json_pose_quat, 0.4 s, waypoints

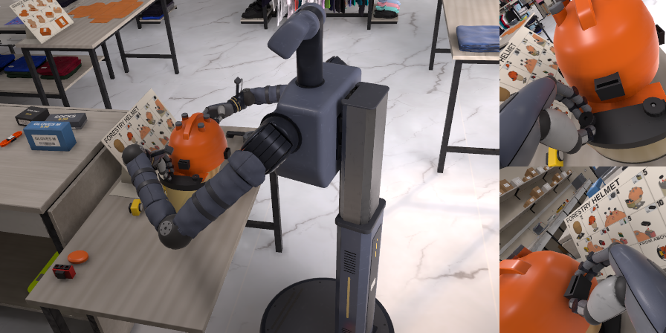R 563 -163 224, -26 95 -18, 96 27 0, 29, tips 14 24 124, 23 68 125, 5 68 125, -10 43 56, -22 42 51. L 529 138 196, -12 -23 -97, -52 84 -14, 17, tips 17 -32 123, 23 -66 126, 6 -63 124, -10 -42 56, -22 -42 51. Base. Camera -478 1104 1163, 46 -67 -58, -86 -51 -9
{"right": {"position": [0.563, -0.163, 0.224], "rotation": [0.510, -0.463, -0.612, -0.389], "gripper": 0.029, "thumb": [0.014, 0.024, 0.124], "index": [0.023, 0.068, 0.125], "middle": [0.005, 0.068, 0.125], "ring": [-0.010, 0.043, 0.056], "little": [-0.022, 0.042, 0.051]}, "left": {"position": [0.529, 0.138, 0.196], "rotation": [0.086, 0.262, -0.957, 0.096], "gripper": 0.017, "thumb": [0.017, -0.032, 0.123], "index": [0.023, -0.066, 0.126], "middle": [0.006, -0.063, 0.124], "ring": [-0.010, -0.042, 0.056], "little": [-0.022, -0.042, 0.051]}, "base": [0.000, 0.000, 0.000]}

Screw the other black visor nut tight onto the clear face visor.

{"right": {"position": [0.563, -0.164, 0.224], "rotation": [0.510, -0.462, -0.613, -0.389], "gripper": 0.014, "thumb": [0.019, 0.067, 0.104], "index": [0.020, 0.042, 0.116], "middle": [0.005, 0.047, 0.116], "ring": [-0.011, 0.043, 0.056]}, "left": {"position": [0.530, 0.136, 0.197], "rotation": [0.108, 0.001, -0.992, 0.070], "gripper": 0.018, "thumb": [0.017, -0.031, 0.124], "index": [0.023, -0.067, 0.126], "middle": [0.006, -0.065, 0.124], "little": [-0.021, -0.041, 0.051]}, "base": [0.000, 0.000, 0.001]}
